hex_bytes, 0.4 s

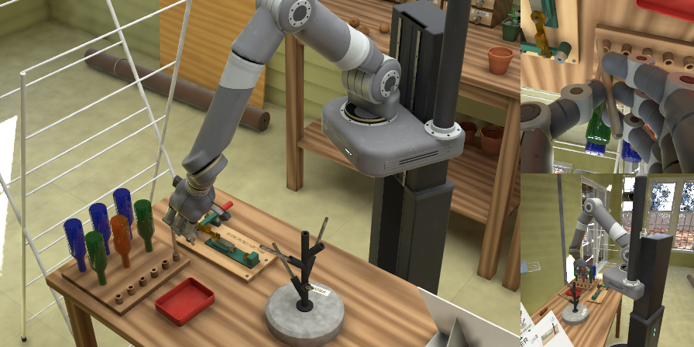R -224 1190 1470, -25 91 33, -58 13 -81, 4, tips 0 -13 175, 30 3 176, 0 14 179, -30 6 176. Base. Camera 1388, -2 58 82, 100 3 0

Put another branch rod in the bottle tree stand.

97376E64082077945CFFF800800800800800800800800800800800800800800800
